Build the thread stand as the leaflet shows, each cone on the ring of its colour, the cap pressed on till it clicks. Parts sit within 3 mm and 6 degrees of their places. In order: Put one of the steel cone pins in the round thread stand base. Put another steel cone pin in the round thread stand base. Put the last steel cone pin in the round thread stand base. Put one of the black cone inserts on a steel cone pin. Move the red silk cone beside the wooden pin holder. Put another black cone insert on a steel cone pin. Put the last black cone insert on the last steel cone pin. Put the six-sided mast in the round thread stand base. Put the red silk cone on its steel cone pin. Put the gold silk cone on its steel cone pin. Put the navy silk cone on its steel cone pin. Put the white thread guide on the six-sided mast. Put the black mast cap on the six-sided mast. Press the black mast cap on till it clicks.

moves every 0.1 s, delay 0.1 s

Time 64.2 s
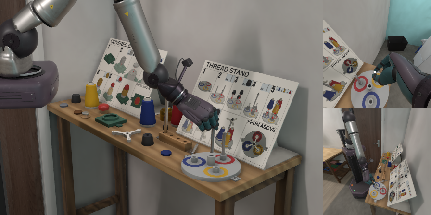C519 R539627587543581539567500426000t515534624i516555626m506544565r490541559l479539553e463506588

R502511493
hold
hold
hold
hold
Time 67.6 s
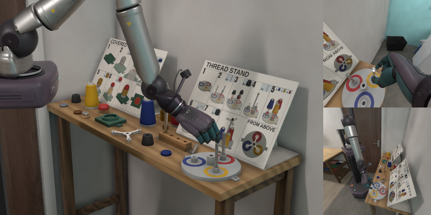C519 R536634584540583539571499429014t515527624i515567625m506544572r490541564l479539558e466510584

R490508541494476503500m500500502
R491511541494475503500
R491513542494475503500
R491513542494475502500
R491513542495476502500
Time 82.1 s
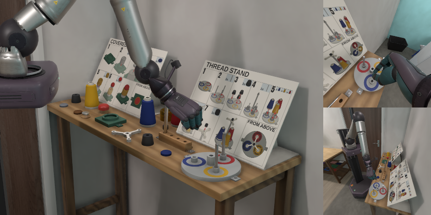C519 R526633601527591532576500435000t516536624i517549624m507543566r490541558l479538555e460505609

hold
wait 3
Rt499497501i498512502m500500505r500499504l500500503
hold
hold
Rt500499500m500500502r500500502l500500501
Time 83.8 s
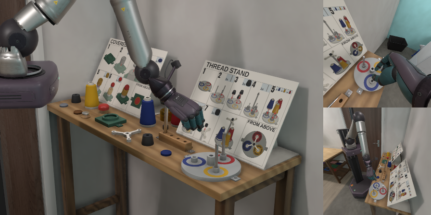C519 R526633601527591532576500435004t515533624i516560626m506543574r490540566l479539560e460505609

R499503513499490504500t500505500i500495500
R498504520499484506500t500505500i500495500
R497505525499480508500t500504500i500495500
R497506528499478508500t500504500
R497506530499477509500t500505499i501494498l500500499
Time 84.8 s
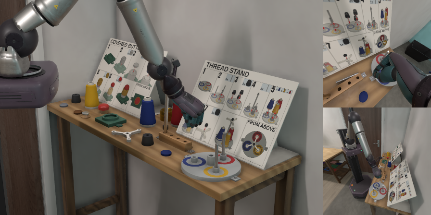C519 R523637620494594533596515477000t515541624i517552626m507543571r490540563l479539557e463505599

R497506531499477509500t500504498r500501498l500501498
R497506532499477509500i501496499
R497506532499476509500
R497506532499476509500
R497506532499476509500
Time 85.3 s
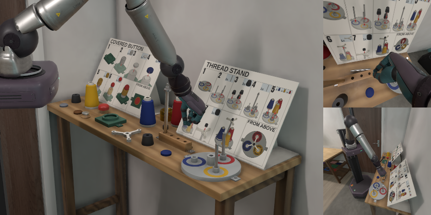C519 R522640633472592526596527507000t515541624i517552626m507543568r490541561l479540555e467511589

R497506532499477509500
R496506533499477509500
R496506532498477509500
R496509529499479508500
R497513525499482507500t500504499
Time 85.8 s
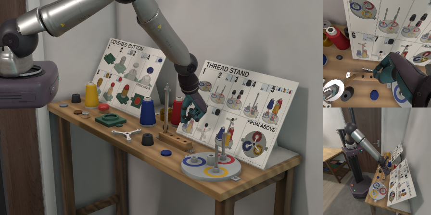C519 R520643645455588513586538535000t515540624i517552626m507543568r490541561l479540555e473522584

R497519519499487505500
R498524512500491503500e511531506
R498526507500495502500e509529504
R499525502e508526502
R499520500e505518502
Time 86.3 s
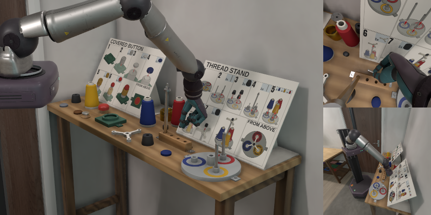C519 R519651651448586505577544547000t515540624i517552626m507543568r490541561l479540555e478534587

R499513499e503511502
R498508500e502508501
R499503500t500503499i500497499
hold
hold
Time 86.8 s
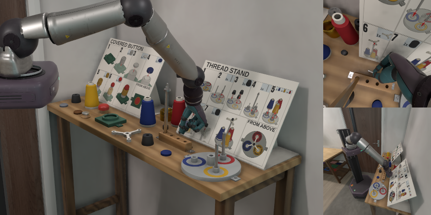C519 R519655651448585505577544547000t515540624i517552626m507543568r490541561l479540555e480539588

Ri501497499
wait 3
R499503499501500499500
R500507498501500498500
R500510498501500497500
R500511498
R500510498501500498500
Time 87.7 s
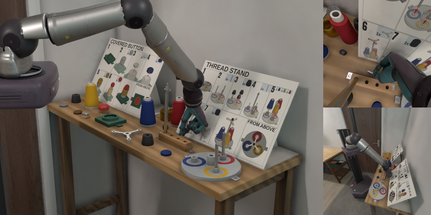C519 R520658651450586505577542547000t515540624i517552626m507543568r490541561l479540555e480540587

R500509499
R500508499
R500507499
R499507499
R499506499
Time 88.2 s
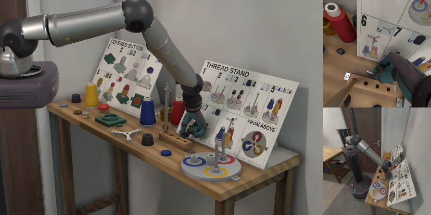C519 R520661650451587506578541548000t515540624i517552626m507543568r490541561l479540555e480543587

R499504499
hold
Rt501509496i502491496
Rt501516493i502485493m500501498r500501499l500500499
R500501498500498500500t501517493i502484493m500500497r500501497l500501498
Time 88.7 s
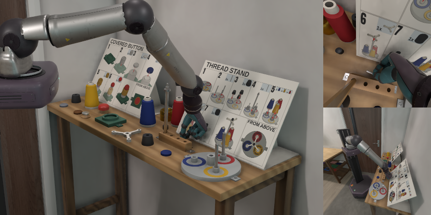C519 R520662650451587506578541548000t515540624i518550625m507543568r490541561l479540555e481544587

R502501496500497499500t500508497i500494498m500500497
R504501494500496499500t501513495i502489495m500500497r499501497l500501498
R505501493500496498500t501517494i503485494l500501498
R504501492500495498500m500501498r499501498
R504501492500495498500t501517494
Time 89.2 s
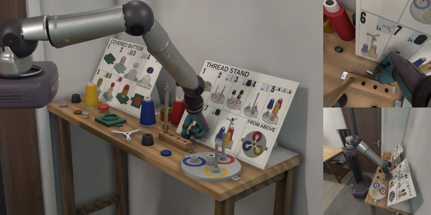C519 R521662649452587504576540551000t515540624i517550625m507544564r490543557l478542551e481545587

R504501492500495498500t501512496i502490496
R504501492499496498500t500508498i501494498m500500502r500499501l501499501
R504501492499496498500m500500503r500499503l501499503
R504501493499495498500t500509498i501493498m500499504r500499504
R504501492499495498500l500499503
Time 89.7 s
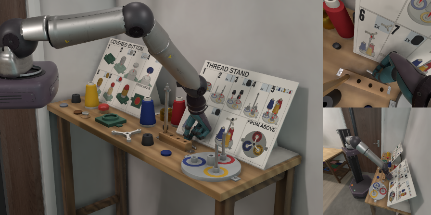C519 R523662647454589501574538555000t516540624i517551625m507544565r490542558l479541553e481546585

R504501492499495498500t500510497i501491497
R504501492499496498500t500507498i501496499m500500501
R504501492499496498500t500515496i502489496
R504501492499496498500t500516495i502487495m500500499r500500499l501500499
R504501492499495498500t500517494i502486494r500500498
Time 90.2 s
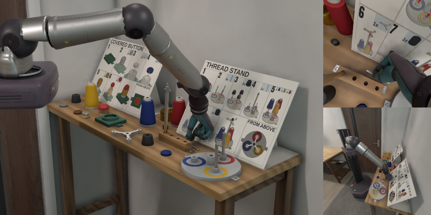C519 R526662644456590497572537559000t516540625i517550625m507544568r490542560l478540555e481547584

R504502492499495498500t501518494i503485494m500501498l501501498
R504502492499495498500t501519493i503484493m500501498r500501498l500501498
R504502492499495498500t500510496i502492497m500500497r500501497l500501498
R504502491499496498500t499506497i501496498m500500498r500501498
R504502491499496497500t499505497m500500501r500500501l500500501
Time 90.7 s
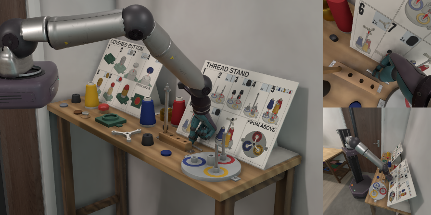C519 R527662642458591493569536563000t517541625i517551625m507544564r490542557l478541552e481548583

R503501492500496497500t499512496i501489496m500500503r500499502l501499502
R503501492502496497500t500518493i503483493m500500502l501500501
R502501493503496498500t500519493i503482492m500500499r500500499l500500499
R502501492503497498500t500514495i503487495
R502501492503497498500t499510497i501492497m500500499
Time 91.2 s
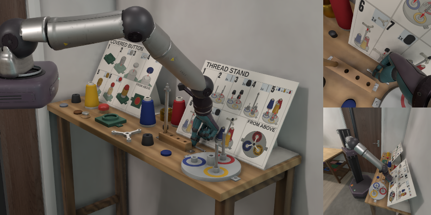C519 R529662640462592492567533567000t516541624i517550625m507544565r490542558l478541553e481548580

R501501493503497498500m500500502r500500502l501500501
R501501493504497498500i499491497l501499502
R501501492504497498500m500500503r500499503
R502501492504497498500l500499502
R502501493503497498500
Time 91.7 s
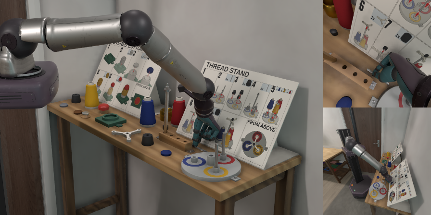C519 R531662637465593495565528571000t516541625i517551626m507544568r490541560l479540554e480551574

R502501493503497498500
R502501493503497498500
R502501492504497498500
R502502492504497498500
R502502493504497498500
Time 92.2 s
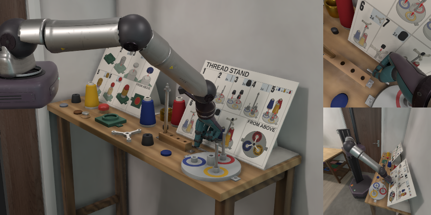C519 R532662635467594498563524574000t516541625i517551626m507544568r490541561l478540555e479553571

hold
hold
hold
hold
R498500498
R498499498
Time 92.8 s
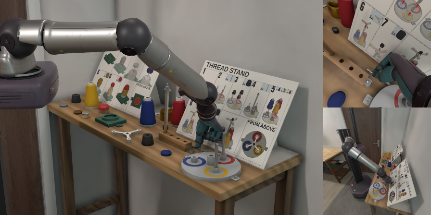C519 R533662634469595500562521576000t516541625i517551626m507544568r490541561l478540555e479555568

R498498498
R499496499t500510497i502491497
R499493499t500511497i502490497
R499489499t501512496i502489496r500500499l501501499
R499485499m500500499
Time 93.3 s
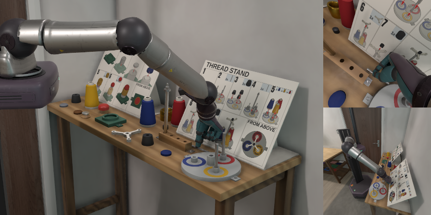C519 R533661634468595500562521576000t515541625i517551626m507544568r490541561l478540555e478554567

R499483500t501512496r500501499
R499483500t501513496i502488496r500501499
R499486500t501514495i502487495m500500499l500500499
R499491500m500500499r500500499
Rt500502499i499500500m500499500r500499500l500500501
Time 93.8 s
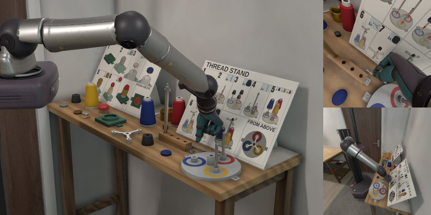C519 R532656634469595500562521576000t515541625i518551625m507544567r490542559l479541554e478549567

Rm500499503r500499503l500499503
Rt500502499i499501500m500499505r500499505l500499504
Rt500506498i500496499
Ri501495498m500500501r500500501l501500501
Ri501497499
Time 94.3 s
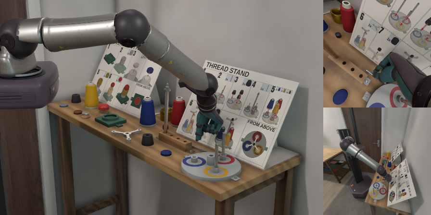C519 R533655634468595500562521576000t515540625i517551625m507543571r490541563l478540557e478549567

Rt501507498i501496498r500500499l501500499
R499499499500500499500t501506498m500501499r500500498l500500498
R498499498499500496500m500501498
R497499496498499492500i501495499
R495500493497499487500r500501499
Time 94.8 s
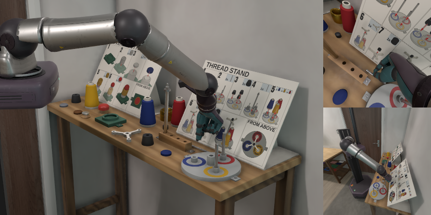C519 R533655634469595500562520576000t515542624i517553625m507544570r490541562l479540556e478548566

R494500491496498483500
R494500489496498480500
R493500489495498479500t500504498
R493501490495498479500i500496498
R493500490496498480500
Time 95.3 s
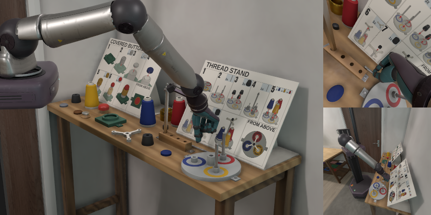C519 R532655631490599494564511576000t515541624i517552626m507544569r490541561l479540555e476539567

R494500491497499483500
R496499492498499487500
R497499495498499492500
R499499497499500495500i501496499
hold
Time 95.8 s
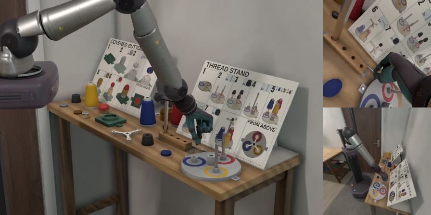C519 R531655628511599490563501577000t514541624i517552625m507544569r490541561l479540555e475528579

R499499499t501504499i501496499
hold
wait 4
Rt500502499i501500500
Rt500489502i499514503
Rt499472503i497534502m500499503r500499501
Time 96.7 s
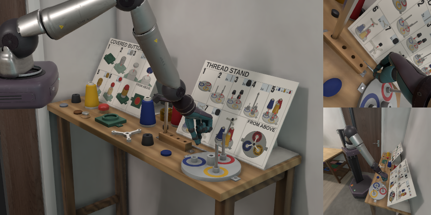C519 R531655627513599489564500577000t515541624i518553626m507544569r490541561l479540555e475527581

Rt500453501i498545499m500499505r500499503l500500502
Rt501460498i499540494m499500505r500499505
Rt501473496i500526495
Rt500486496l500500502
Rt500493498
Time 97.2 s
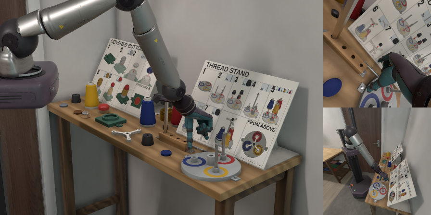C519 R531655627513599489564500577064t515494625i515602625m506544574r490540565l478540557e475527581

hold
Rt500502501i500498501l501500501
Rt500512502i500482500
Rt500512502i499481499
Rt500514501i499486496
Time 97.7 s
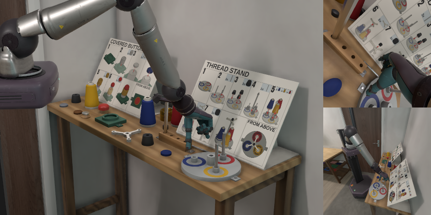C519 R531655627513599489564500577068t515490624i515601625m506544574r490540566l479539559e475527581

Ri501487483
Ri501489485
Rt500501497i501490489
Rt500505493i501491497
Rt501510485i502488500
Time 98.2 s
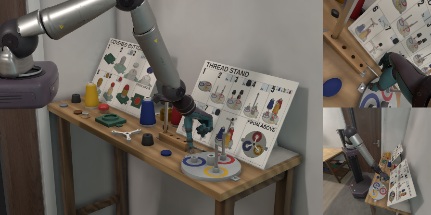C519 R531655627513599489564500577041t515504625i516576608m506544574r490540566l479540559e475527581

Rt501511484i501495500
Rt501509488i501495500
Rt501509495
Rt501510498
Rt500505499i500499499
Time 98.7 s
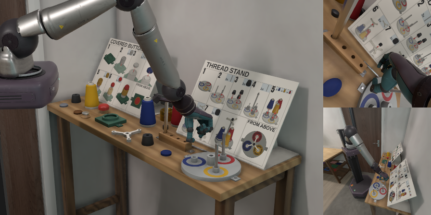C519 R531655627513599489564500577021t517519607i518566608m506544574r490540566l479540559e475527581

Ri500496499m501500498r500500498l500500499
Rt500502500i499500500m501500500r499500500l500499500
Rt501504500m500500501
Rt501504500i500501500r500500501l500500501
Rt500501499i500498499
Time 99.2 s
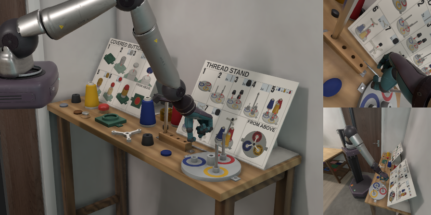C519 R531655627513599489564500577013t517526606i518564608m507544574r490540566l479539559e475527581

Rt500502499i501496499m500500497r500500497l500501498
Rt500501500i500499500m500500499r499500500l501500500
Ri500501501m500500501r500500501l500500501
Rm500500502l500500501
hold
Ri500501500
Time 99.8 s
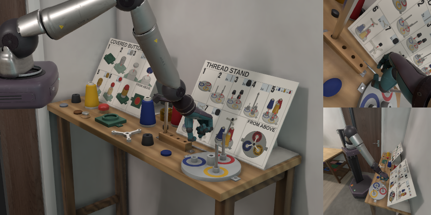C519 R531655627513599489564500577010t517529606i518564608m506544574r490540566l478540559e475527581

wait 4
R499500500
hold
R500501500
R501502501
R502503501
R502503502
R503504503
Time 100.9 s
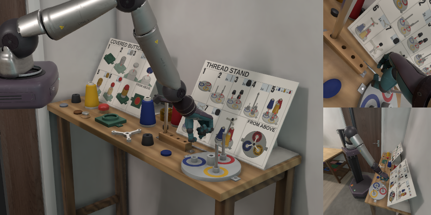C519 R532656628513599489564500577010t517529606i518565608m506544574r490540566l478540559e475528582

R503504503
R504505504
R504505504
R504505504
R503505503
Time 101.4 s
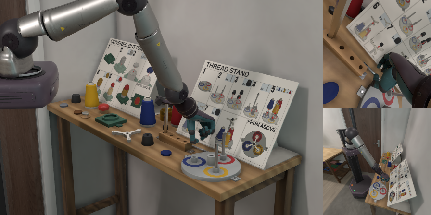C519 R533658629513599489564500577010t517529606i518565608m506544574r490540566l478540559e476530583

R503504503
R502504502
R502503502
R501502501
hold
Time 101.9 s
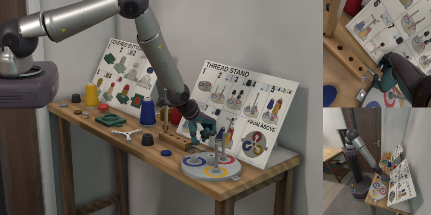C519 R534660630513599489564500577010t517529606i518565608m506544574r490540566l478540559e477533584

R500500500
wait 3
R499505499
R499510499
R499515499
R499516499
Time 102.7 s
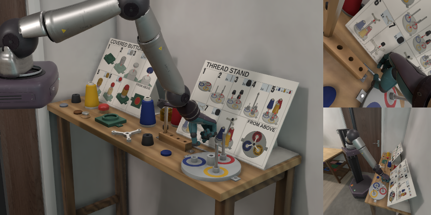C519 R535661630513599489564500577010t517529606i518565608m506544574r490540566l478540559e478534584

R499514500
R499511500
R499508500
R499506499
R499503499
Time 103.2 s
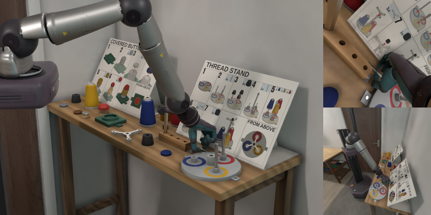C519 R535667630513599489564500577010t517529606i518565608m506544574r490540566l478540559e479539585

hold
hold
hold
Ri499500500
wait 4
Ri499500501
hold
hold
Rt500505500i500495501
hold
hold
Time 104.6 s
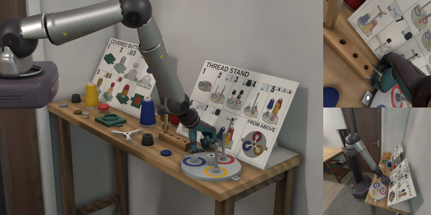C519 R535668631514599489564500577009t517530606i518564608m506544574r490540566l478540559e479539585

Ri501495500
Rt500501500i501495500
Rt500497500
Rt500496500
Rt500501499i500499499m500500499r500500499
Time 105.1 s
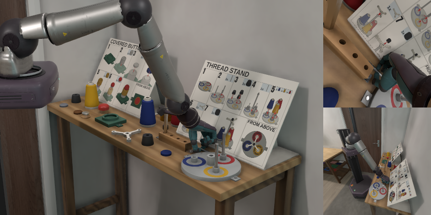C519 R535667630514599489564499577002t517534606i519557608m506544574r490540566l478540559e479539585

Rt500505498i500497498m500500497r500500497l500500498
Rl501500497
Rm500500497r500500497
Rm500500497r500500497l501501498
Rm500500497r500500497l500500498
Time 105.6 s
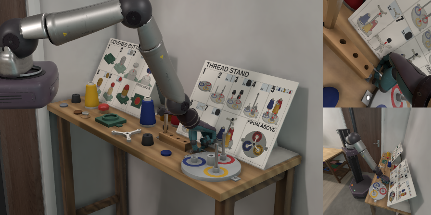C519 R535668630513599489564500577000t517535605i519556606m506544571r490540563l479540557e479539585

Ri501497499m500500497r500500497l500500498
Rm500500497r500500497l500500498
hold
Rm500500497r500501498l500501498
hold
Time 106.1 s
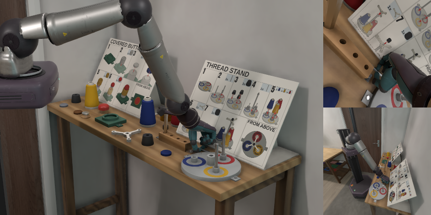C519 R535668630513599489564500577000t517535605i519556607m506544567r490540559l479540554e479539585

hold
R499498500t501503499m500501499r499501499
R499496500
R499493500
R499490500i500497499m500500501r500501500
R499487499t500501500i500498500m500500502r500501501l500500501
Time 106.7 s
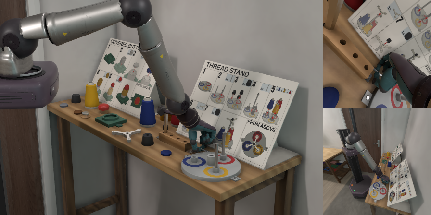C519 R535667630513599489564500577000t518535606i519556607m506545564r490541557l478541552e479539585

R499486499m500499503r500500502
R500486499l501499502
R500486500t500503499i500497499
R500486500
R499486500
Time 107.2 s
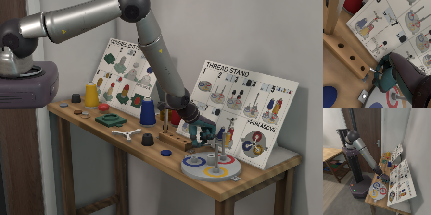C519 R535663630513598489564500577000t518534606i519555608m506544567r490541559l479540554e478535584

R499486499
R499486499
R499486499
R499488499
Rm500500501r500500501
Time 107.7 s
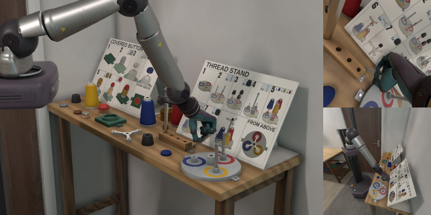C519 R535657630514598489564500577000t518535607i519555608m506544567r490541560l479540554e477531583

R499494500t500504499i501496498
R499497500t500504498m500501500r500500499l500501499
Rt500505498m500501498r500501498
Rl500501498
Rm500500498r500501498
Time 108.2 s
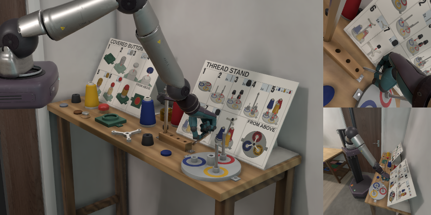C519 R535655630513599489564500577000t517535607i519555608m506544567r490542559l479541554e476529583

Ri501495497
hold
hold
R501498499
R503497499
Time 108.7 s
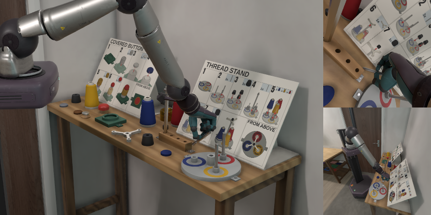C519 R535655630513599489564500577000t517535607i519555608m506544565r490542558l478541552e476529583

R505495498
R505494498
R504491497
R502489497
R502486496
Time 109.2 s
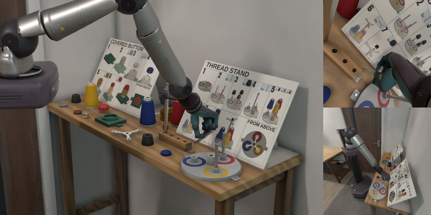C519 R536654630513599489564500577000t517535607i519555608m506544565r490542557l478541552e476529581

R501485497
R502485497
R502485496
R502486496
R501488497
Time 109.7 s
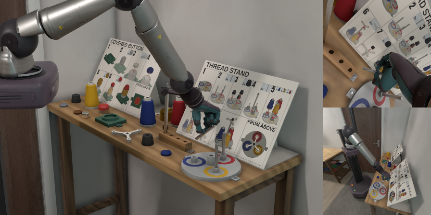C519 R538649629514598489564500577000t517535607i519555608m506544565r490542557l478541552e474526579

R501490498
R501493498
hold
R500497499
hold
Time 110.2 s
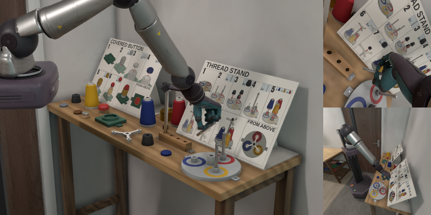C519 R538646628513599489564500577000t517535607i519555608m506544565r490542557l478541552e473525576

hold
hold
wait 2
R496499498498500498500
R494498496496500496500
R493497494495501495500
